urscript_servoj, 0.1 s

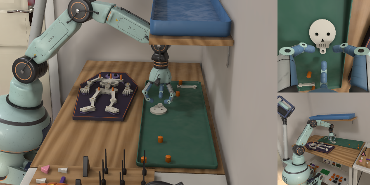R joints 13 24 77 4 66 -157, 558 -122 29, -1 1 -100, -80 61 1, 51, tips 0 -33 133, 29 17 135, -29 17 135. Torso joints 28. Base. Camera 561 -1755 745, -5 92 -38, 100 6 1
servoj([0.2330, 0.4190, 1.3449, 0.0653, 1.1529, -2.7444])
rq_move(163)
set_thumb([0.000, -0.033, 0.133])
set_index([0.029, 0.017, 0.135])
set_middle([-0.029, 0.017, 0.135])
set_torso([0.028])
set_base([0.000, 0.000, 0.0000])

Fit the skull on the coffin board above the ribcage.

servoj([0.2319, 0.4250, 1.3339, 0.0585, 1.1485, -2.7538])
set_thumb([0.000, -0.034, 0.133])
set_index([0.030, 0.017, 0.135])
set_middle([-0.029, 0.017, 0.134])
